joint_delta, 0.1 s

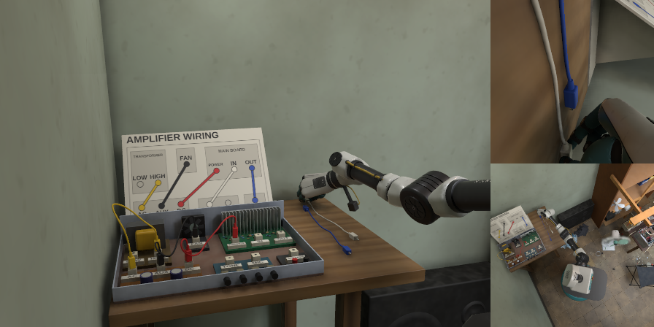R joints 67 42 37 53 -44 -100, 677 -687 12, 48 -64 -60, 80 60 0, 0, tips 15 36 124, 16 58 125, 6 44 72, -10 40 64, -21 39 58. Torso joints 188. Base. Camera 212 558 440, 48 -85 -22, -87 -49 -2

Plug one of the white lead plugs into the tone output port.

R502500498500500498499t503525489i504477490m500500497r500500497l501500498 B500500500
